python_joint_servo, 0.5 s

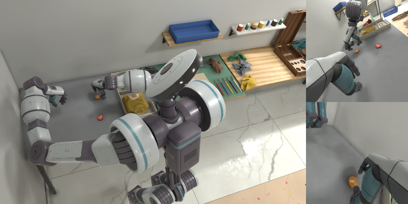R joints 68 29 -76 94 22 -66 64, 736 1 41, 3 1 -100, 99 11 3, 29, tips 24 24 133, 25 92 136, 8 55 93. L joints 61 38 -39 74 83 -82 -66, 751 280 108, -1 6 -100, -11 99 6, 22, tips 21 -37 153, 30 -79 155, 6 -79 154. Torso joints 523. Base. Camera -381 511 1531, 45 -42 -78, -58 -81 10
right.servo_j([1.182, 0.498, -1.323, 1.639, 0.381, -1.152, 1.120])
right.gripper.move(0.029)
right.move_thumb(0.024, 0.024, 0.133)
right.move_index(0.025, 0.092, 0.136)
right.move_middle(0.008, 0.055, 0.093)
left.servo_j([1.067, 0.672, -0.689, 1.287, 1.449, -1.425, -1.160])
left.gripper.move(0.022)
left.move_thumb(0.021, -0.037, 0.153)
left.move_index(0.030, -0.079, 0.155)
left.move_middle(0.006, -0.079, 0.154)
torso.move(0.523)
base.move(0.000, 0.000, 0.000)

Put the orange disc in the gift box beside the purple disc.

right.servo_j([1.168, 0.486, -1.325, 1.606, 0.365, -1.128, 1.119])
right.move_thumb(0.024, 0.023, 0.133)
left.move_thumb(0.022, -0.037, 0.154)
left.move_index(0.030, -0.080, 0.155)
left.move_middle(0.006, -0.080, 0.155)
